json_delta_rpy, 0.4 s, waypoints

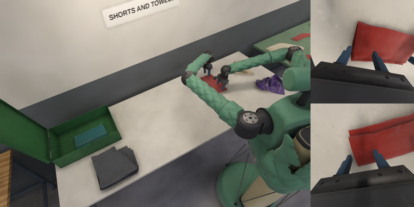R 735 60 65, 13 3 -99, 97 22 13, 63. L 946 108 65, -13 -2 -99, -97 -21 13, 61. Base. Camera -415 779 1317, 66 -5 -75, -19 -97 -11

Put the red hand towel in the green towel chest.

{"right": {"position": {"x": -1.1, "y": -0.9, "z": -39.3}, "rotation": {"roll": 0.1, "pitch": 0.0, "yaw": 0.0}}, "left": {"position": {"x": 0.6, "y": 0.1, "z": -39.5}, "rotation": {"roll": 0.1, "pitch": 0.0, "yaw": 0.0}}, "base": {"forward": 0.0, "left": 0.1, "turn_left": 0.0}}
